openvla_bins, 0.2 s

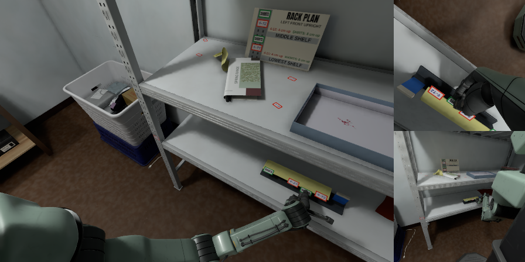R 477 282 877, 59 -45 67, -5 81 59, 0, tips 20 49 149, 30 65 150, 9 65 149, -13 49 72. Camera 962, -11 -66 -74

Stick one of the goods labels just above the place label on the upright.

122 133 121 128 128 128 0 128 128 128 128 128 128 128 128 128 128 128 127
